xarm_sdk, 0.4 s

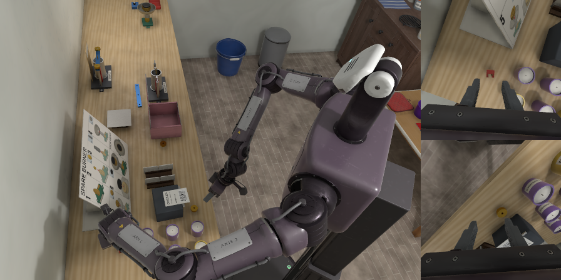R 394 -20 890, 33 21 -92, -3 98 21, 50. L 577 334 948, 24 -17 -96, -58 -81 0, 40. Base. Camera 155 658 2105, 24 -59 -77, -88 -46 9
right.set_servo_cartesian([393.9, -19.9, 890.2, 167.1, 18.9, 177.4])
right.set_gripper_position(390)
left.set_servo_cartesian([577.4, 334.4, 948.2, 179.8, -17.2, -35.6])
left.set_gripper_position(311)
base.move(0.0, 0.0, 0.0)

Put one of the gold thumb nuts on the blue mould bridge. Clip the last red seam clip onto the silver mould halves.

right.set_servo_cartesian([422.4, 17.3, 880.8, 178.6, 21.9, 210.9])
left.set_servo_cartesian([578.2, 334.7, 947.7, 179.8, -17.1, -35.7])
base.move(0.1, -0.1, 0.0)
